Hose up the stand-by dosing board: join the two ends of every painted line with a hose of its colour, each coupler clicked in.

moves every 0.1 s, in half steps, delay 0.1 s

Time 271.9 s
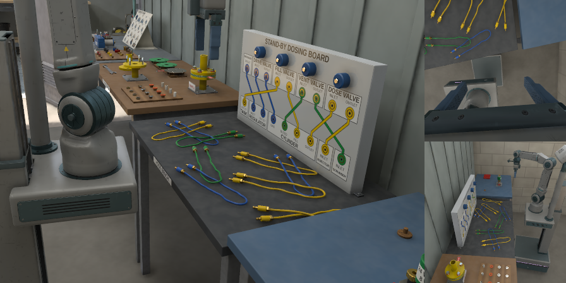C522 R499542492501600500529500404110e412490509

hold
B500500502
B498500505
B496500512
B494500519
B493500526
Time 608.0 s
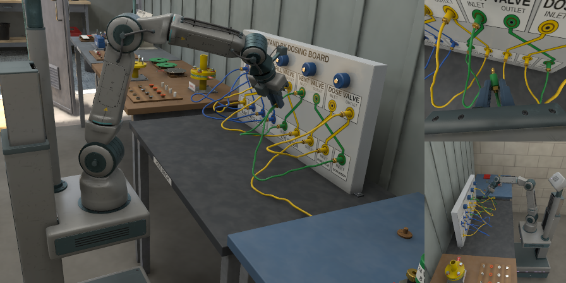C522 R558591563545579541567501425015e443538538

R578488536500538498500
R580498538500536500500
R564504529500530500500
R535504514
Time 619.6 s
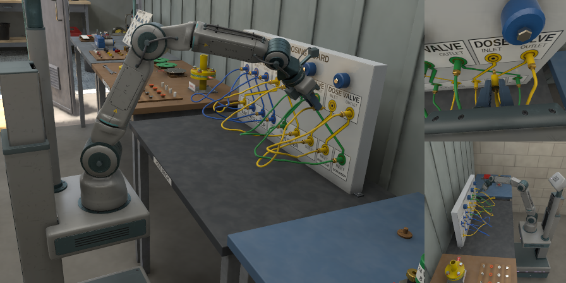C522 R585589552564571529541500409014e459544542

R500500500
hold
R509498504501500496500
R525494512504504489500
R534492516506506487500
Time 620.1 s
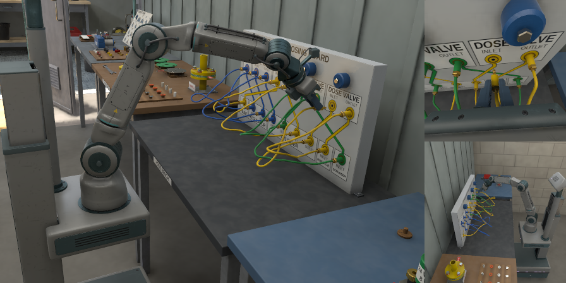C522 R586589553566569530541500409014e460544542

R532496518504504491500
R527498515
R529500513501500496500
R531500515503500493500
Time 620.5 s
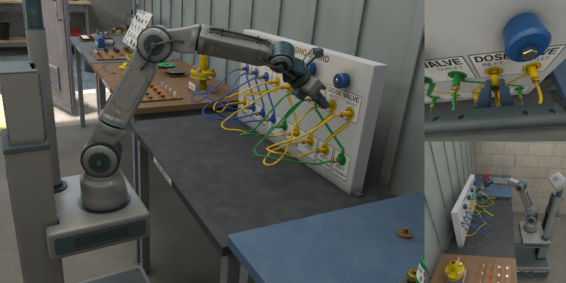C522 R592588556570565530539500408014e463545543

R535500516504500491500
R536500518504500491500
R529498515
R520498509501502494500
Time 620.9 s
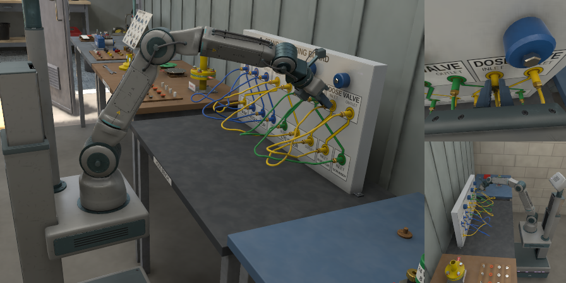C522 R594588557570564531540501408014e466547543

R500498500498502498500
R493500497498502500500
R496500499498500502500
R500500500
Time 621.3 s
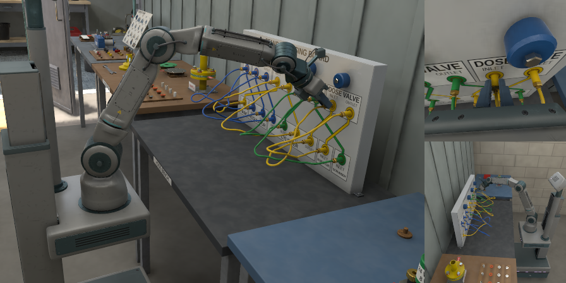C522 R594588557571564530539500408014e465546543

hold
R500500500500500500500
hold
hold
